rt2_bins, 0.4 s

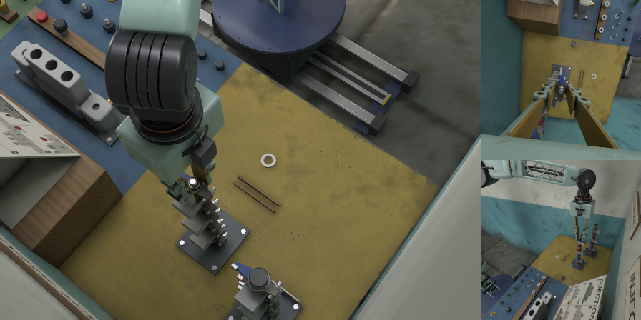R 940 539 328, 0 0 -100, -100 -1 0, 30. Camera 1136 862 1223, -28 -29 -91, -62 78 -6

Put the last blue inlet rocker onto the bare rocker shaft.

0 128 128 125 128 128 128 191
